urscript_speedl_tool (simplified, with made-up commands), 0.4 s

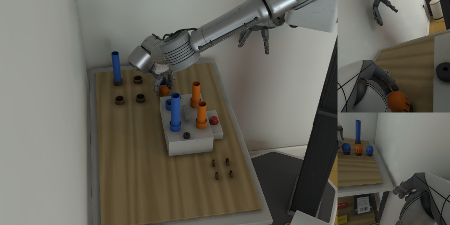R 368 1179 1704, -17 94 -28, -87 -1 49, 104, tips 9 -10 133, 25 112 135, 7 113 135, -11 113 131. L -32 1223 1474, 0 100 0, -66 0 -75, 44, tips 14 -20 134, 26 -81 135, 7 -81 135, -11 -43 71. Base. Camera 2079, -1 68 74, 100 1 0

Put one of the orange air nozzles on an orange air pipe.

right: speedl(in_tool([0.000, 0.000, 0.000, 0.00, 0.00, 0.00]), a=5)
right: rq_move(0)
right: set_thumb([0.000, 0.000, 0.000])
right: set_index([0.000, 0.000, 0.000])
right: set_middle([0.000, 0.000, 0.000])
right: set_ring([0.000, 0.000, 0.000])
left: speedl(in_tool([0.001, 0.001, 0.006, 0.00, 0.00, 0.00]), a=5)
left: rq_move(169)
left: set_thumb([-0.001, -0.002, 0.000])
left: set_index([0.000, 0.009, 0.000])
left: set_middle([-0.001, 0.009, 0.000])
left: set_ring([0.000, 0.000, 0.000])
set_base([0.000, 0.000, 0.000])
